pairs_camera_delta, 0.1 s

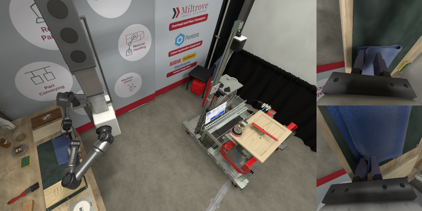R -956 308 1563, -39 78 50, -72 8 -69, 14. L -798 476 1420, -38 78 50, -72 8 -69, 27. Base. Camera 1428, 1 -65 -76

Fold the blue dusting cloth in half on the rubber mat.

R: position x=+4 y=-5 z=-1 rotation rx=+0.1 ry=-0.1 rz=+0.0 grip=+30 | L: position x=+3 y=-3 z=-1 grip=+17 | base forward=+0 left=+0 turn_left=+0.0
